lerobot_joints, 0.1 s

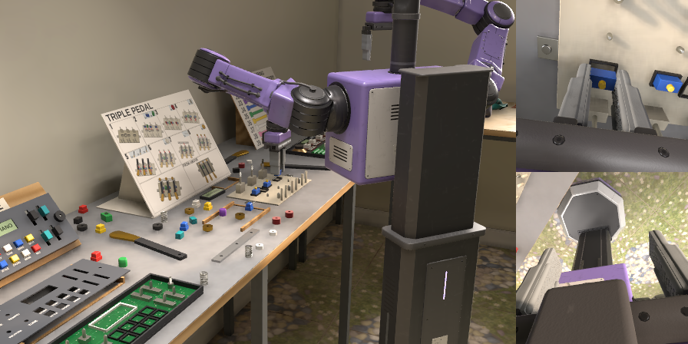R joints 141 44 86 110 87 135 -158, 334 -131 386, 0 0 -100, 0 -100 0, 94. L joints 113 39 55 112 -58 -78 128, 453 146 39, 0 0 -100, -65 76 0, 25. Torso joints 687. Base. Camera -1207 917 597, 88 -37 -30, -39 -92 0
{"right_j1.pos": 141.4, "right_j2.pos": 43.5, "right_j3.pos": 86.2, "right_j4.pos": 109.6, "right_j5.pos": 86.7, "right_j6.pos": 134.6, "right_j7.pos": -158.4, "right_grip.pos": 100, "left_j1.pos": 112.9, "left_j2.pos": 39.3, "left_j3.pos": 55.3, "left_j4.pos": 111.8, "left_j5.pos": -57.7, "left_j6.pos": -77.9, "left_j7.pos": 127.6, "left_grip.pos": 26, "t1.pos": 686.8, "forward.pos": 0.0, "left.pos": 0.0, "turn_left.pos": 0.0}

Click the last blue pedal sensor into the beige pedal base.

{"right_j1.pos": 141.4, "right_j2.pos": 43.5, "right_j3.pos": 86.2, "right_j4.pos": 109.5, "right_j5.pos": 86.7, "right_j6.pos": 134.6, "right_j7.pos": -158.4, "right_grip.pos": 100, "left_j1.pos": 112.4, "left_j2.pos": 39.2, "left_j3.pos": 55.0, "left_j4.pos": 111.7, "left_j5.pos": -58.4, "left_j6.pos": -77.2, "left_j7.pos": 127.5, "left_grip.pos": 15, "t1.pos": 686.8, "forward.pos": 0.0, "left.pos": 0.0, "turn_left.pos": 0.0}
